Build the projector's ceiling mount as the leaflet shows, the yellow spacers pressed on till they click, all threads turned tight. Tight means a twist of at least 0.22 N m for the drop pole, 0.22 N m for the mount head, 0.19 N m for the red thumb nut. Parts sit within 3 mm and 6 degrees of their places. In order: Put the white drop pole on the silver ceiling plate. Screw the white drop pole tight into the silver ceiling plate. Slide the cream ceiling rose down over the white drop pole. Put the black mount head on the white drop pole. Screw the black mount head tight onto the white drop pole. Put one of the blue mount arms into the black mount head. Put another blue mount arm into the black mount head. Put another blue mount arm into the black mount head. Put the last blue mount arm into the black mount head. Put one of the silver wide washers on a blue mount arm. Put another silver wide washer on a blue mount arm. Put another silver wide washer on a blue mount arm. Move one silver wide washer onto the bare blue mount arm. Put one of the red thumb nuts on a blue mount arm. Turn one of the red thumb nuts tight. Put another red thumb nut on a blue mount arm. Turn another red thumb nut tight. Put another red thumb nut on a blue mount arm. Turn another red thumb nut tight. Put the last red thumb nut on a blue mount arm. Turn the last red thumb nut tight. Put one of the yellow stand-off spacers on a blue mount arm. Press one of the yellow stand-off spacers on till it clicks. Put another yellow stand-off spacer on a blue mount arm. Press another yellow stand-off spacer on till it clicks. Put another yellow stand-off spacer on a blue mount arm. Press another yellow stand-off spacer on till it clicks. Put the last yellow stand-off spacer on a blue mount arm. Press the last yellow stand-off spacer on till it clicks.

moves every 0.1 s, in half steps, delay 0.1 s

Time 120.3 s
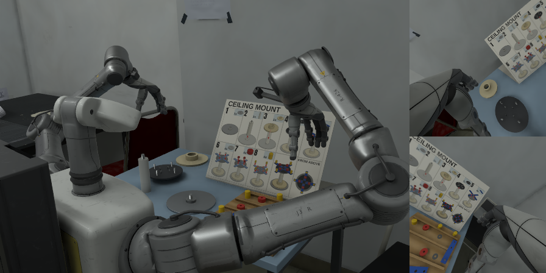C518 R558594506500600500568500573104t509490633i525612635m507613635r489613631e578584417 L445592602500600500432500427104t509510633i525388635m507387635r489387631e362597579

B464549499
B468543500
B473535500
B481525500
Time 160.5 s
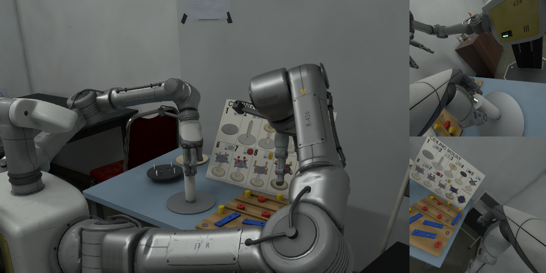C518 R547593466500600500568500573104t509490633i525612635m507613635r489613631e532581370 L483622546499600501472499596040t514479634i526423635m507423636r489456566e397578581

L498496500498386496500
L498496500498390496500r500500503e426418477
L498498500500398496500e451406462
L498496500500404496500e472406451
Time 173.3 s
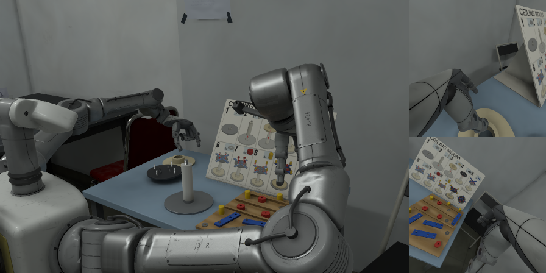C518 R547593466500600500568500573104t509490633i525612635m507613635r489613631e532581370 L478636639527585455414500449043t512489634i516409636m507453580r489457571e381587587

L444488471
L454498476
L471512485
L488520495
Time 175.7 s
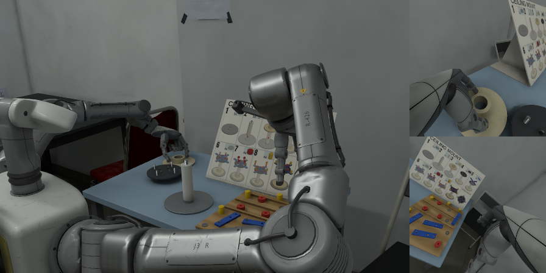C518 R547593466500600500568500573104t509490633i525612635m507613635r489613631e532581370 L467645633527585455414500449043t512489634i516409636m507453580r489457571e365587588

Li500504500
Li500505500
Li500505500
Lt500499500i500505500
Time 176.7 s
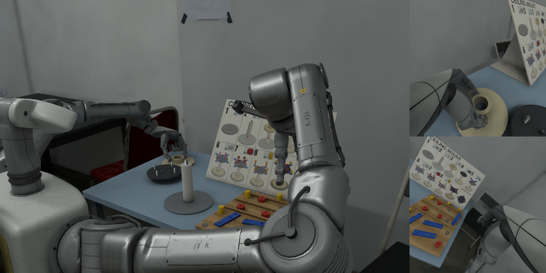C518 R547593466500600500568500573104t509490633i525612635m507613635r489613631e532581370 L467645633527585455414500449031t513483634i516420636m507453580r489457571e365587588

Lt502472494i503528492m500500496r500500497
Lt503469493i504529491m500500497r500500497
Lt502469492i504529491m500500497r500500497
Lt503469493m500500497r500500497
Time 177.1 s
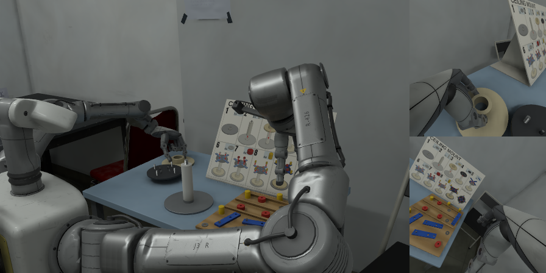C518 R547593466500600500568500573104t509490633i525612635m507613635r489613631e532581370 L467645633527585454414500449029t513482634i517422636m507453575r489457567e365587588

L500496500t502470493m500500497r500499497
L500480498t502470493m500500497r500499497
L499458494t502469492m500500497r500499497e504480496
L500432480500502500500t502469492m500500497e499464492
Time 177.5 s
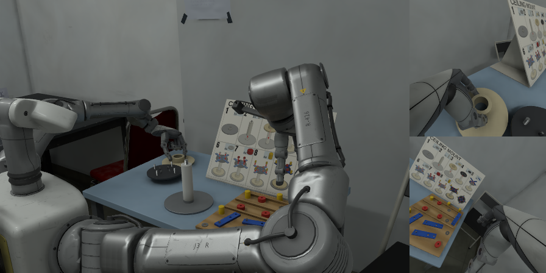C518 R547593466500600500568500573104t509490633i525612635m507613635r489613631e532581370 L467643633527585455414500449029t513482634i516422635m507453571r489456563e365586588

L503410464500504500500t502470492m500499497r500499498e493454487
L509400447500506500500t502470493e489450485
L512396433500508500500t502470493r500498499e489448483
L513404419500510500500t502470493e488448481
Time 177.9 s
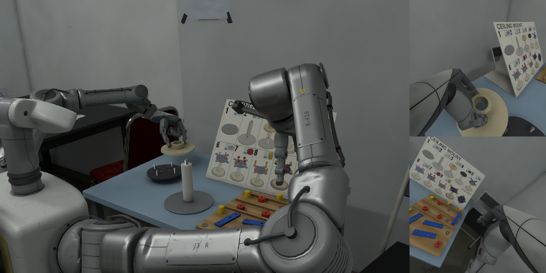C518 R547593466500600500568500573104t509490633i525612635m507613635r489613631e532581370 L468625625526585454413500452029t513482634i516422635m507452568r489454561e362577586

L514416409500510500500t502470493e488452481
L517430397500512500500t502470493e488458481
L520444389498512500500t502470493e491464483
L520460383498512500500t502470493e495466484
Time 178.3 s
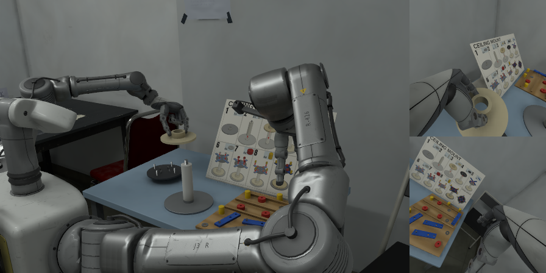C518 R547593466500600500568500573104t509490633i525612635m507613635r489613631e532581370 L472609605522585453409500458029t513482634i516422635m507452568r489453560e358566581

L520472381498512500500t502470493e497468484
L521482377500512500500t501470493e503470484
L521488377500512500500t501470493e507472485
L521494375498510500500t501470493e513470485
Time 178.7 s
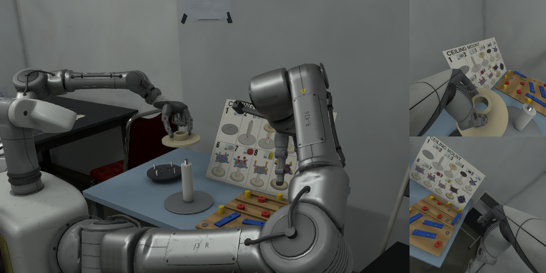C518 R547593466500600500568500573104t509490633i525612635m507613635r489613631e532581370 L476604580518585451406500466029t513482634i516422635m507452568r489453560e357559578

L519496377498510500500t501470493e518468483
L518498387500508500500t501470493e522466482
L515500401500506498500t501470492e524470480
L510506427498504498500t501470492e522476484
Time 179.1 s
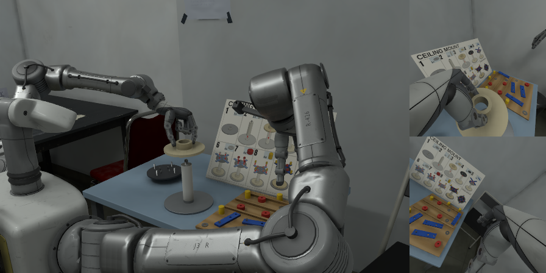C518 R547593466500600500568500573104t509490633i525612635m507613635r489613631e532581370 L480604556515585450404500471029t513482634i516422635m507452568r489453560e359551574

L506512452t501470493e519486492
L502508478t501470493
Lt501470493
Lt501470493
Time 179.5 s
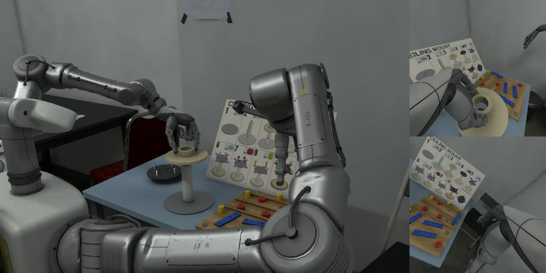C518 R547593466500600500568500573104t509490633i525612635m507613635r489613631e532581370 L482606547515585449404500473029t513482634i516422635m507452568r489453560e362547571

Lt501470493
Lt501470493
Lt501470493
Lt500470493
Lt500470493
Lt500470493
Lt500470492
Lt500470492
Lt500470493
Lt500470493
Lt500470493
Lt500470493
Lt500470493
Lt500470493
Lt500470492
Lt500470492
Lt500470493
L498504502499500506500t499470493
L502514504497500514500t499470493
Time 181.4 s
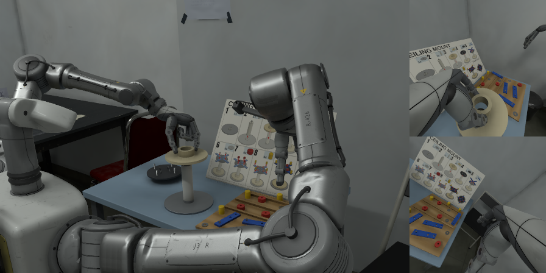C518 R547593466500600500568500573104t509490633i525612635m507613635r489613631e532581370 L482606547515585449404500473029t513482634i516422635m507452568r489453560e362547571

L506522505494500518500t499470492
L506524503495500516500t499470492
L502516502497500510500t499470493
L498506500t499470493
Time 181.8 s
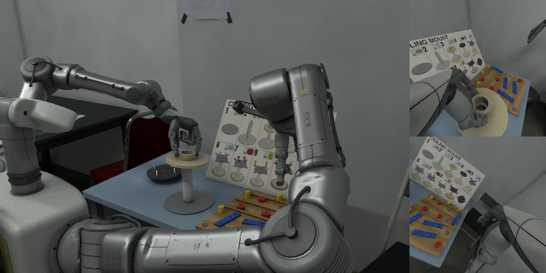C518 R547593466500600500568500573104t509490633i525612635m507613635r489613631e532581370 L483610548505584446404488473029t513482634i516422635m507452568r489453560e368549572

L496500500t499470493i505530491
Lt499470492
Lt499470493
L498500500t499470493i502529491
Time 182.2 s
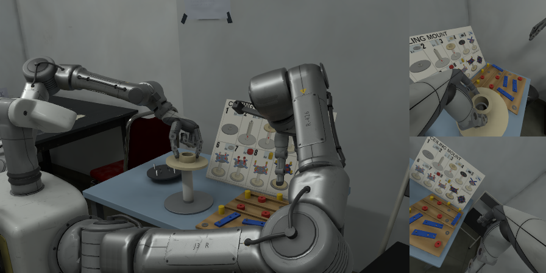C518 R547593466500600500568500573104t509490633i525612635m507613635r489613631e532581370 L483611548504584446405487473029t513482634i518422636m507452568r489453560e369549572

L498504500t499470493
L496506500t499470493
L494504499t499470493
L494500499t499470492
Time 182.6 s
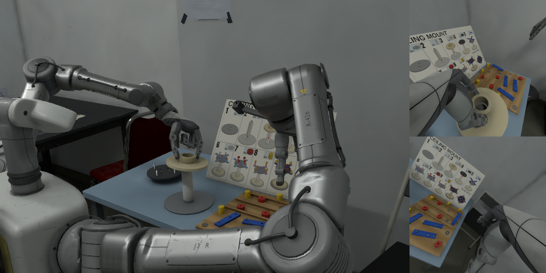C518 R547593466500600500568500573104t509490633i525612635m507613635r489613631e532581370 L483612548504584446405487473029t513482634i517422636m507452568r489453560e369549572

L492498499500500498500t499470492
L492500497501500494500t499470492
L492500497503500490500t499470493
L494500499503500488500t499470493
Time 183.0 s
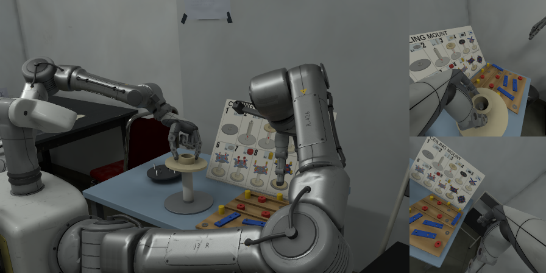C518 R547593466500600500568500573104t509490633i525612635m507613635r489613631e532581370 L482612548506584446404489473029t513482634i517422636m507452568r489453560e367550573

L494502499503500488500t499470493
L494506499503500488500t499470493
L494506497503500490500t499470493
L494506497t499470492
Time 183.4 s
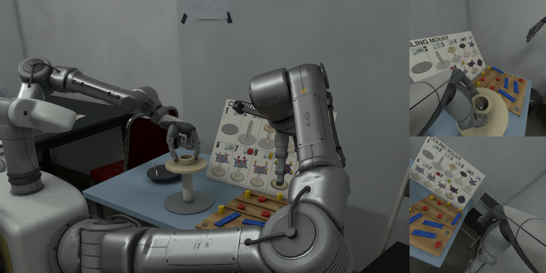C518 R547593466500600500568500573104t509490633i525612635m507613635r489613631e532581370 L481613548512585448404497473029t513482634i517422636m507452568r489453560e364549572

L496502498500500498500t499470492
Lt499470492
Lt499470493
Lt499470493
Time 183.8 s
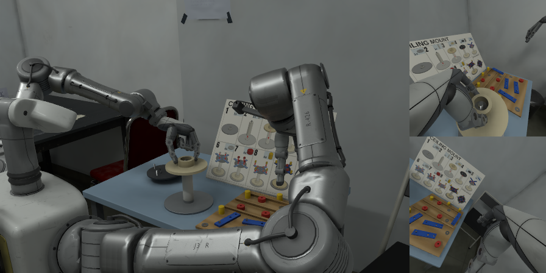C518 R547593466500600500568500573104t509490633i525612635m507613635r489613631e532581370 L481614547514585449404500473029t513482634i516422636m507452568r489453560e364549572

L498510500t499470493
L498530500t499470493e514500499
L498548500t499470493
L498556500t499470492
L496560500t499470492
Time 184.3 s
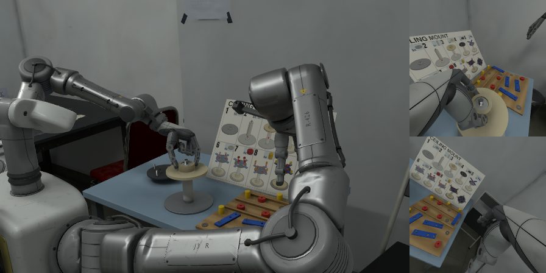C518 R547593466500600500568500573104t509490633i525612635m507613635r489613631e532581370 L481620548514585449404500473029t513482634i516422636m507452568r489453560e366549572

L496560500t499470493
L496558500t499470493
L498558498t499470493
L498554498t499470493
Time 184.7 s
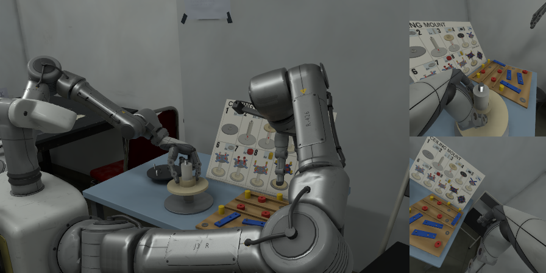C518 R547593466500600500568500573104t509490633i525612635m507613635r489613631e532581370 L481632548514585449404500473029t513482634i516422636m507452568r489453560e371549572

L498548500t499470493
L496534500t499470492
L496522502t499470492
L498510500t499470493
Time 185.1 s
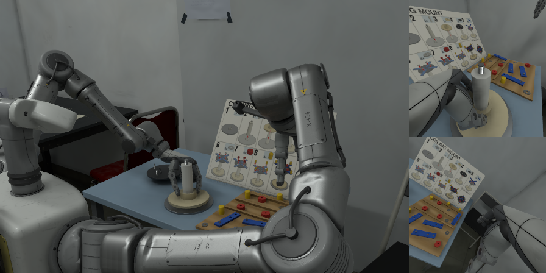C518 R547593466500600500568500573104t509490633i525612635m507613635r489613631e532581370 L481642548514585448404500473029t513482634i516422636m507452568r489453560e382544567

Lt499470493
Lt499470493
Lt499470493
Lt499470493
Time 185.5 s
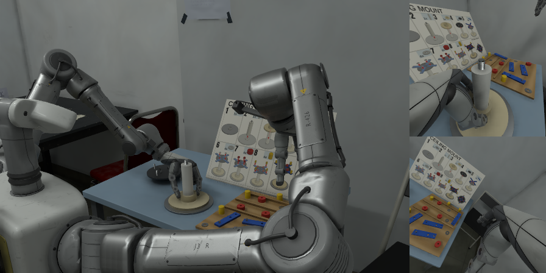C518 R547593466500600500568500573104t509490633i525612635m507613635r489613631e532581370 L481644548514585449404500473029t513482634i516422636m507452568r489453560e384544566

Lt499484498i502515497
L496498500t500499500i500501500
Lt500501500i500499500
hold
Li500499500
L498498498t500501500
Lt499504500i500495500m500500501
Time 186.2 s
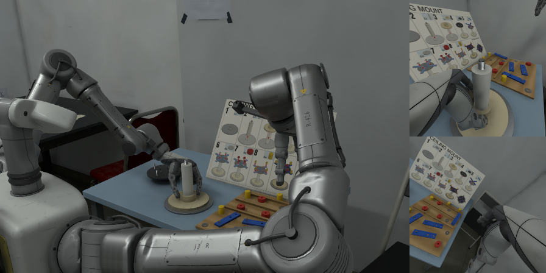C518 R547593466500600500568500573104t509490633i525612635m507613635r489613631e532581370 L481644548514585449404500473033t513484634i516419636m507452568r489453560e383544566

Lt499507499i500491499m500501506r500502505
Lt499506500i500490500
Lt500503500i500494500m500500507r500501506
Lt500500501m500500506r500501506
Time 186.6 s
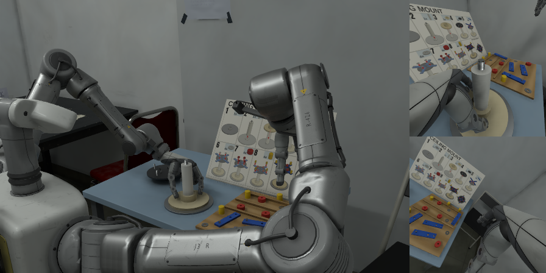C518 R547593466500600500568500573104t509490633i525612635m507613635r489613631e532581370 L481644548514585449404500473043t512490634i516410635m507453573r489455564e383544566

Lt500499500m500500505r500501505
L496490504r500501503
L493474513m500500502
L492458523e418568561
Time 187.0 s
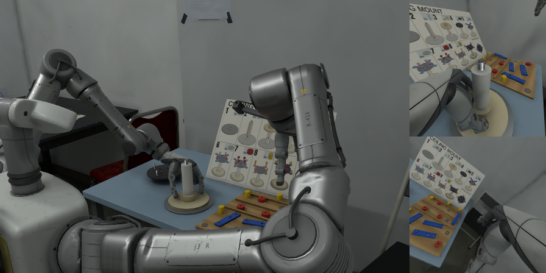C518 R547593466500600500568500573104t509490633i525612635m507613635r489613631e532581370 L481643548514585449404500473044t512490634i516408636m507453579r489456570e382544567

L489452531r500500501
L487452531
L488454525
L492464517
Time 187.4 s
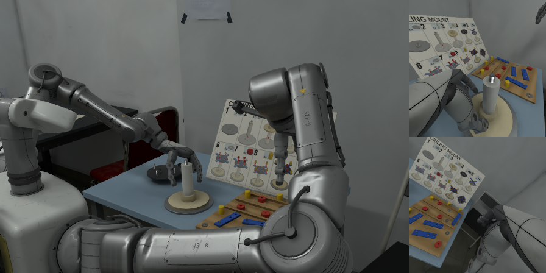C518 R547593466500600500568500573104t509490633i525612635m507613635r489613631e532581370 L480634554514585449404500473044t512490634i516408636m507453580r489456571e367556577

hold
hold
L498500498
hold
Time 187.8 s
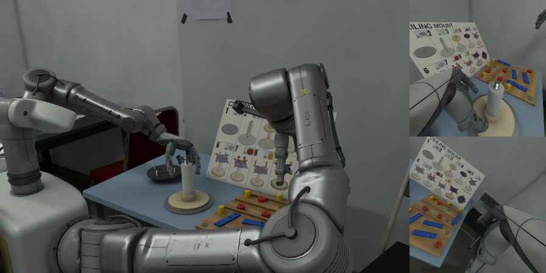C518 R547593466500600500568500573104t509490633i525612635m507613635r489613631e532581370 L479630556514585449404500473044t512490634i516408636m507453580r489456571e363559578

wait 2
Lt500502500i501497500m500500504
Lt499508501i503490501m499496523
Lt498515500i506486500m498472545
Lt497516499i506487500m500446546
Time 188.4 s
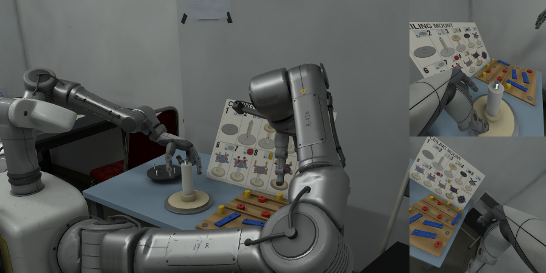C518 R547593466500600500568500573104t509490633i525612635m507613635r489613631e532581370 L479630556514585449404500473061t510499635i520398636m505446608r489456571e363559578

Lt498511499i506490499m501444527
Lm502464507
Lm501484500
hold
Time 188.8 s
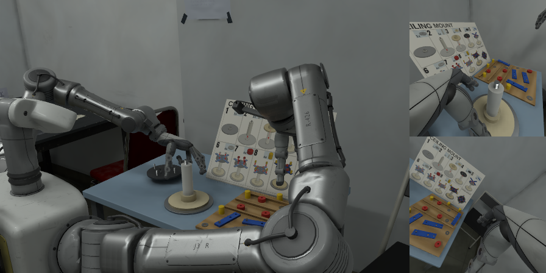C518 R547593466500600500568500573104t509490633i525612635m507613635r489613631e532581370 L479630556514585449404500473104t509510633i525389635m506391635r489456571e363559578

L496496502t501496501i500501500m500503500
L493484511502498502500t501493501i500504500m500508500
L487474529502492504500t502490501i500506500m500510500
L475470552503480514500t502490500i500505499m500510500
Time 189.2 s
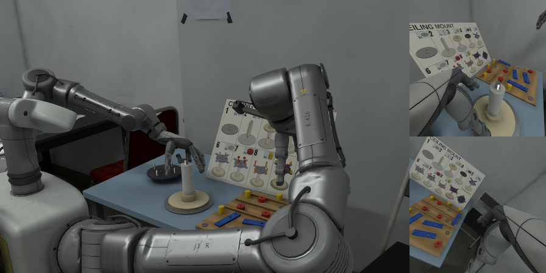C518 R547593466500600500568500573104t509490633i525612635m507613635r489613631e532581370 L478628558514585449404499472093t510504634i525395637m507394635r489456571e363559578

L465472573502468524500t502491500i500504498m500511500e486466479
L458476593501452538500t501491500i500505499m500511500
L453480604498440550500t502491500i500507500m500511500
L452484608491434553500t502490500i500510500m500510500
